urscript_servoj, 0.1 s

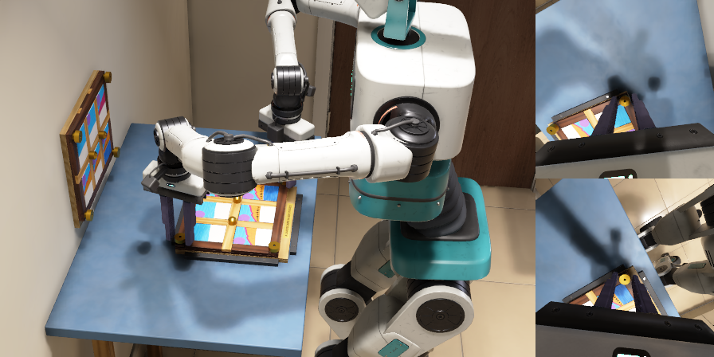R joints 85 35 -106 133 -106 79 -131, 282 -112 44, 0 0 -100, -78 63 0, 34. L joints 96 25 -115 91 -84 68 138, 482 118 45, 0 0 -100, 97 -26 0, 34. Torso joints 308. Base. Camera 174 1424 1207, 8 -79 -60, -99 -11 1
servoj([1.4828, 0.6169, -1.8471, 2.3232, -1.8552, 1.3862, -2.2910]) # right
rq_move(188) # right
servoj([1.6750, 0.4445, -1.9999, 1.5818, -1.4716, 1.1842, 2.4060]) # left
rq_move(188) # left
set_torso([0.308])
set_base([0.000, 0.000, 0.0000])

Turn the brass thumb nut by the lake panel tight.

servoj([1.5011, 0.6131, -1.8641, 2.3240, -1.8495, 1.3708, -2.5220]) # right
rq_move(236) # right
servoj([1.6862, 0.4416, -2.0114, 1.5869, -1.4633, 1.1763, 2.6449]) # left
rq_move(236) # left
set_base([0.000, 0.000, -0.0001])
